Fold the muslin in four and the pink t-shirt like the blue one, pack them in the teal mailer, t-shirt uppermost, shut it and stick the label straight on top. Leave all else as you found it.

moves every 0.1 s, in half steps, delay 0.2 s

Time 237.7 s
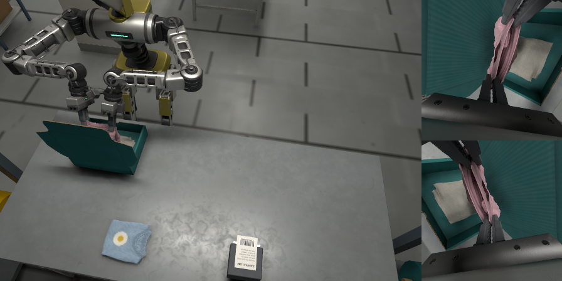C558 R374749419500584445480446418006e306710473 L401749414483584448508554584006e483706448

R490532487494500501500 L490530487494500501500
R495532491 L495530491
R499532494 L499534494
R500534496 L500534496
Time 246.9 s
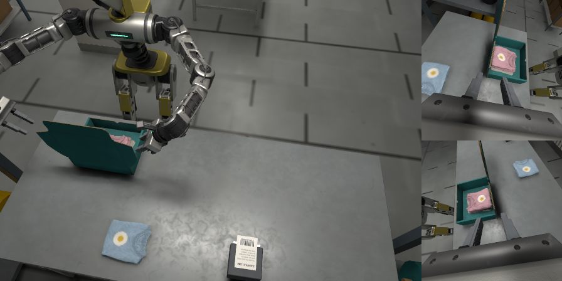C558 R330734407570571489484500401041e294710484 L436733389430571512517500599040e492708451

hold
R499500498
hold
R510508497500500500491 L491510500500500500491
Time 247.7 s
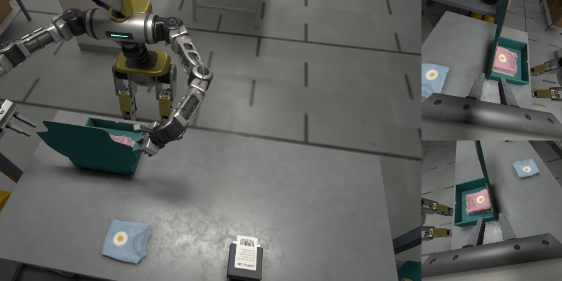C558 R334738406570571488483500401022e295712483 L432738389430571512516500599022e491711451

R526526497 L472526504
R523522496500500500495 L475522505500500500495
R519520496 L481518504
R514514497 L488514502
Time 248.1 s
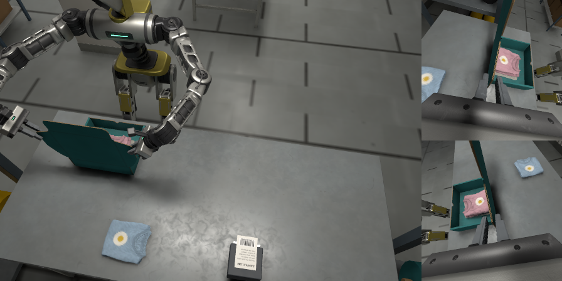C558 R340744405570571488483500401012e296715482 L426744390430570511516500599012e490714451

R506506499
hold
hold
hold
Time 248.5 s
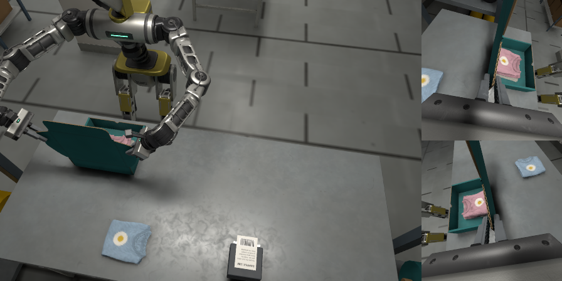C558 R342746404570571488484500401012e297716482 L424746391430571512516500599012e490715451

L500500500
R500500500500500500497 L500500500500500500497
hold
R500500500500500500497 L500500500500500500497
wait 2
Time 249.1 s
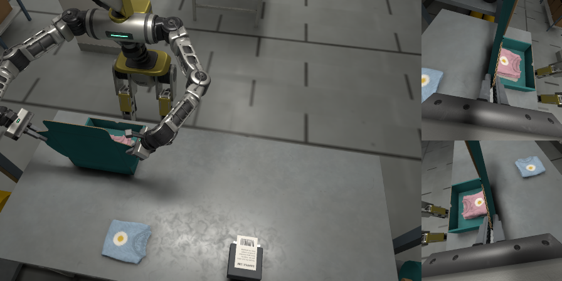C558 R342746404570571488483500401003e297716482 L424746391430571511516500599002e490715451

hold
R500500500500500500497
hold
hold
R500500500500500500507
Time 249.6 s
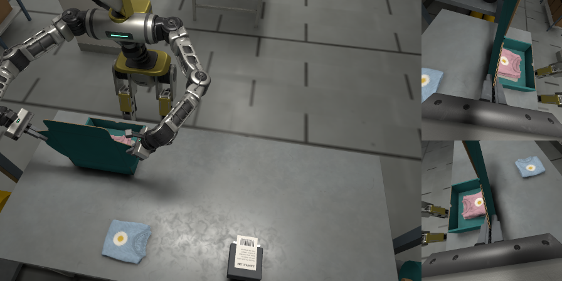C558 R342746404570571488483500401002e297717482 L424746391430571511516500599002e490715451

hold
hold
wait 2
R501500506500512500500 L500500504500490500500
R501500511500524500500 L500500509500478500500
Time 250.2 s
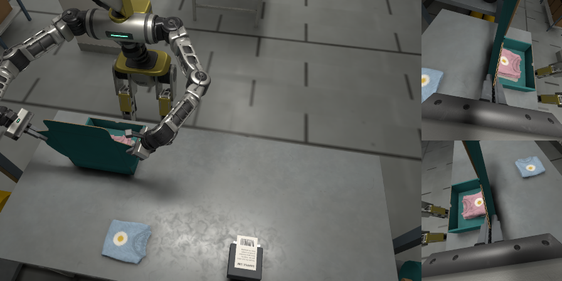C558 R342746404570571488483500401003e297717482 L424746391430571511516500599002e490715451

R503500514499528498500 L501500513500472500500
R504500511500528500500 L500500512500470500500
R505500509502530499500 L501500511500472500500
R505500509499530498500e477492536 L500500512500472500500e538492522
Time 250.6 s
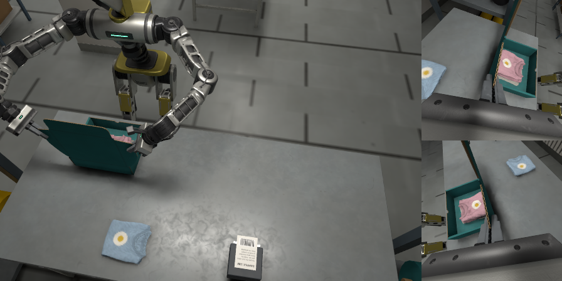C558 R342746407566571475465499406003e290718490 L424746393429571498498501600002e499717456

R504500511499528498500 L497500511500470500500
R506500510500528500500 L497500511500470500500
R508500509500528500500 L497502511500472500500
R508500509498528501500 L497500511500472500500
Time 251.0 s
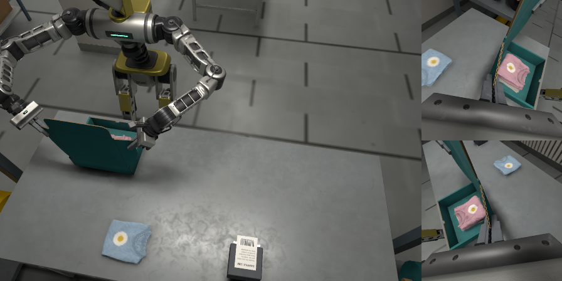C558 R343746409561570463448499415003e287716496 L424746395431570484479501598003e505716460

R508500509497530499500 L497500511500472500500
R508500509497530499500 L495502512498472501500
R508500509497528499500 L495502512498470501500
R509502508499528498500 L495502512500470500500
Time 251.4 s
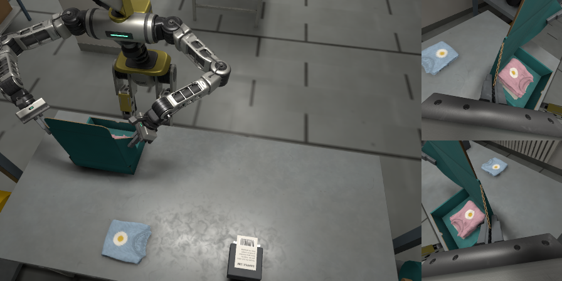C558 R345746411549569448429498430003e283715503 L423746398436570468457502590003e511714464

R508502507499528498500 L494502510500472500500
R509502508497528499500 L494502510498472501500
R509502508497528499500 L493502511498472501500
R511502507497528499500 L493502511498472501500e498496497
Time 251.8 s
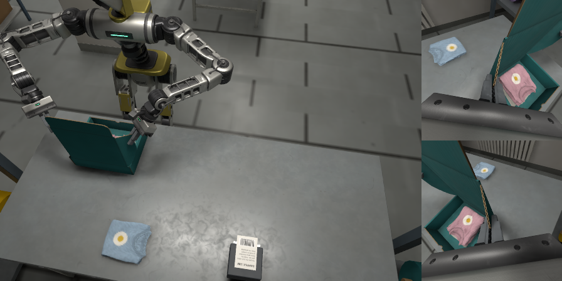C558 R346746413539568438417497444003e282714505 L423746400443569455441503580003e513713466

R511502507497528499500e506502487 L493502511499472503500
R511502507497528499500e507502484 L493502511499472503500
R511504507497528499500e510508481 L492504509497472502500
R510504506496528498500e512508477 L492504509497472502500
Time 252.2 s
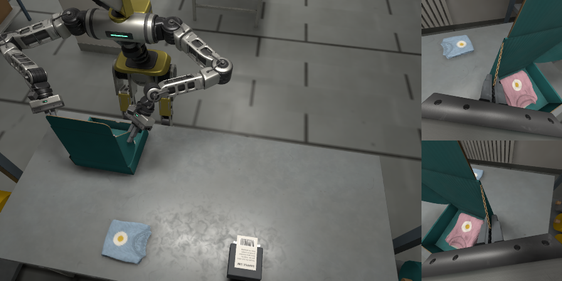C558 R348746415523566429406497466003e283715503 L421746403454567441423503564003e512713465

R512504505496526498500e512512477 L492504509498472504500
R512504505496526498500 L492504509498472504500
R512504505496528498500 L492504509498472504500
R512504505496528498500 L491504508498472504500
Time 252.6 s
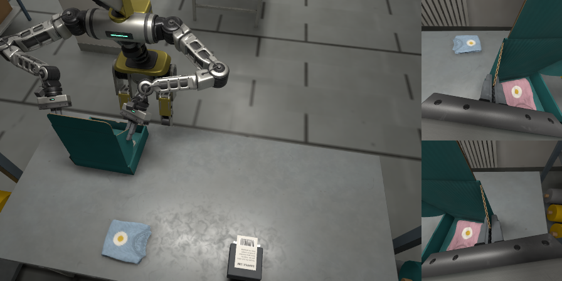C558 R351746416509563423401497486003e286717498 L420747405466564431411503546003e508716462

R512504505496528498500 L491502508498472504500
R512504505496528498500 L491502508498472504500
R512504505495528496500 L491504508496472505500
R512506505494528497500 L491504508496472505500
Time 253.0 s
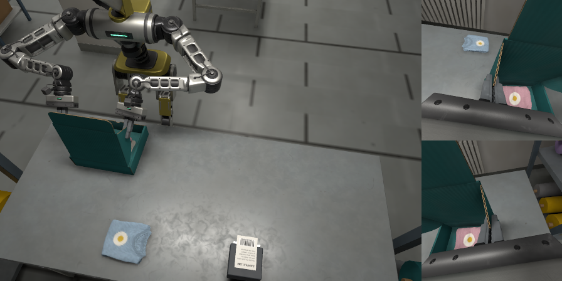C558 R353747417495561421400499505003e290720492 L418747407478561424404501528002e502718458

R512506505494528497500 L491504508496472505500
R510504506495526496500e534514467 L491504508496474505500
R506504503e519502480
R503502501500504500500 L498502501501496502500e491496496
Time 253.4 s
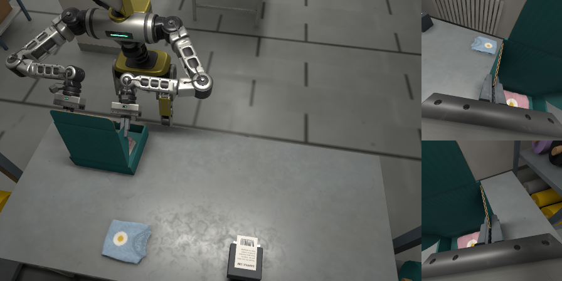C558 R355747419480557421403502526003e297725484 L416748408493558419400498508002e493722454

hold
hold
R502508508494500501500 L500506507493500500500
R503514514488500502500 L502512515487500501500
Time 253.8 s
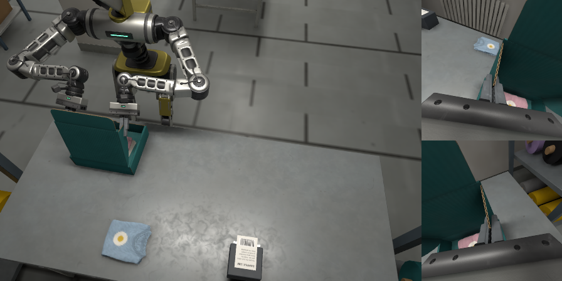C558 R356747419477557421405503530003e299725482 L416748409496557418400497503002e490722452

R504518519486500503500 L502514520483500503500
R504518519485500502500 L502516520483500503500
R504518519485500502500 L502516520485500502500
R504518519488500502500 L502516520485500502500
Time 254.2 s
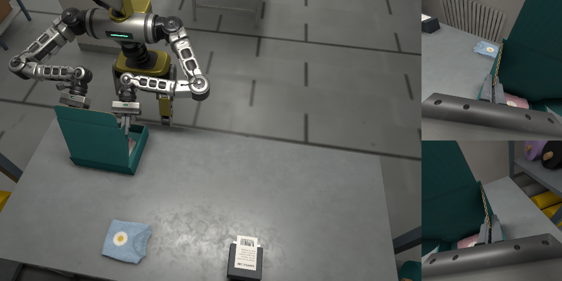C558 R356750423476546415405504530003e299728484 L416750412495547412400496503003e491726453

R504520519488500502500 L501516518485500502500
R504520519485500502500 L501516518485500502500
R503520517485500502500 L501518518485500502500
R503522517486500503500 L501518518485500502500
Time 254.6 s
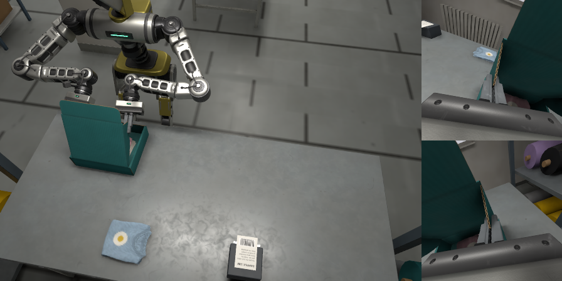C558 R357753427475534410404506529003e299733486 L417753416495535406400495504003e491731455

R504522516486500503500 L503518517485500502500e498514504
R504522516487500501500 L502518515485502502500
R502522515487500501500 L502518515485500502500
R502524515486500503500 L500520516485500502500
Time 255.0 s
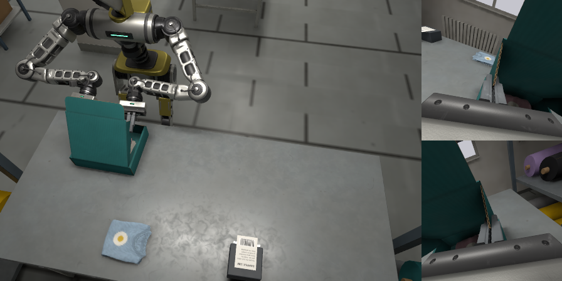C558 R358756430474522406404508528003e300737487 L418756420494523403400493505003e490734456

R502524515486500503500 L501520513483500503500
R503524514485500502500 L501520513483500503500
R502524512485500502500 L501520513485500502500
R502522512488500502500e507528517 L500518512487500501500
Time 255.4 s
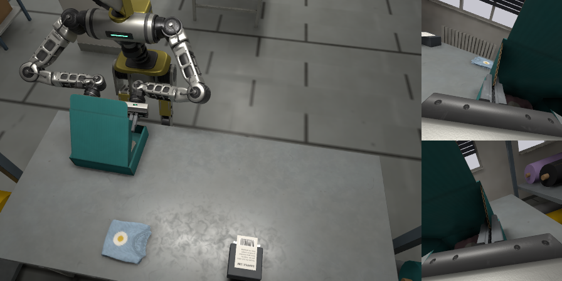C558 R358760433474511404404509527003e301741489 L418760423494511401401491505003e489738458

R501516506494500501500 L500512507491500500500e498516508
Le502510508
hold
hold
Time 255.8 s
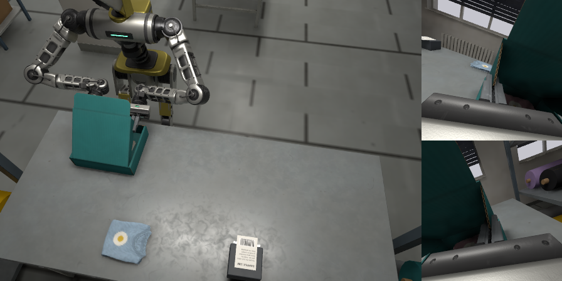C558 R358762435474502404404510526003e303745492 L418763425494502400401490506002e488743460

R499512503499498503500 L499506503497502499500
R500518507494496506500e498516517 L500512504493502500500e504516511
R500520507492496507500e497520523 L501514506490504499500e507522517
R500520507495496507500e498516520 L501512506490504499500e507520517
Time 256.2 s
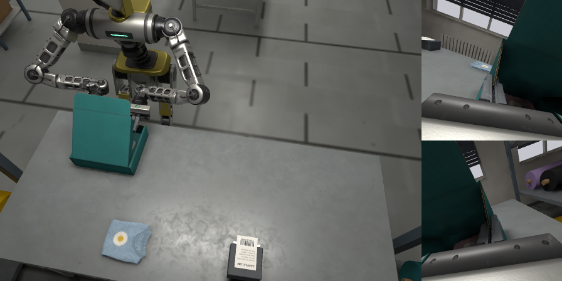C558 R358764436475498403404509525003e302747493 L418764426493499400401491507003e489744461

R500520507495496507500e497514518 L501512506490504499500e504518516
R500520507495496507500e498512517 L501510506490502499500e503516514
Re500508512 L500506504
R501510502501498502500 L498502501498502501500
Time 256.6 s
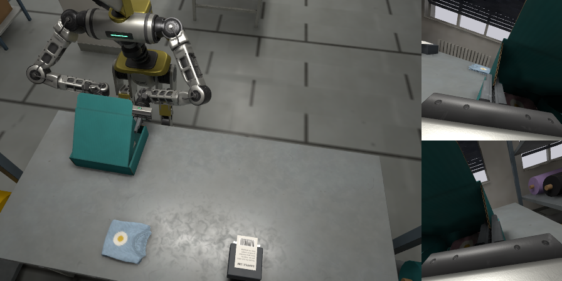C558 R358766437478491403403506522003e302749496 L419767427491492401401492510003e490747464

hold
hold
L500500500501502497507
L500500500501504495515e513500506
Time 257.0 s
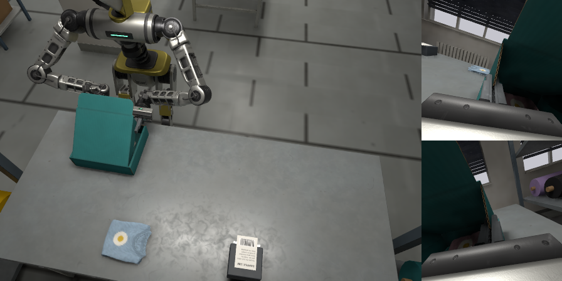C558 R358767437479489403402506521003e302750498 L419767427490490401401492510002e490749465

L502500499500504493500
L503500498499504494508
L503500498499504494500
L503500498500504496500
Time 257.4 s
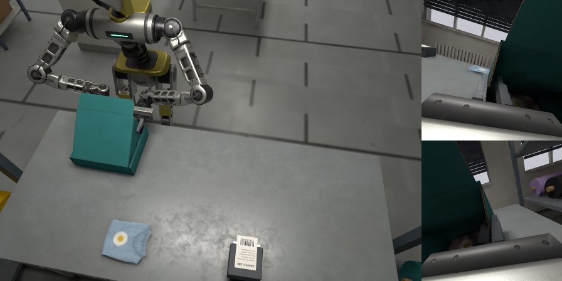C558 R358767437479489403402505520003e302750498 L419767427487490401401496513026e492748466

hold
hold
hold
L507506537501502497500e510518522
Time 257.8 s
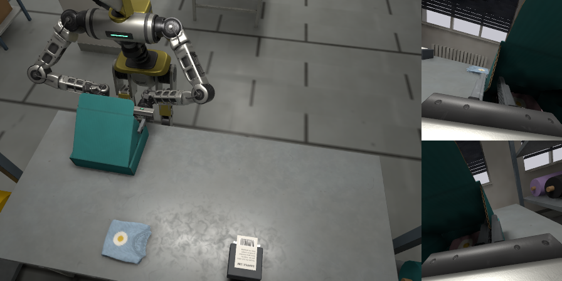C558 R358767437479489403402505520003e302750498 L420767427485490402401498515026e494747466

L513510571e521540548
L515510570499502498500e522540554
L514502545498502497500e520518535
L526496517501506490500
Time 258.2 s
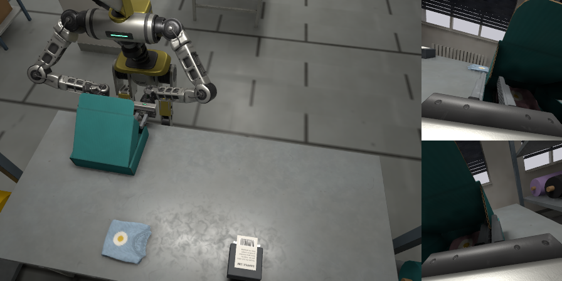C558 R358767437479490403402505520003e302750498 L422768438484490402401499516026e497753473

L539492496507512484497
L550484483511514482500
L553480479511514482504
L539482475510514481500
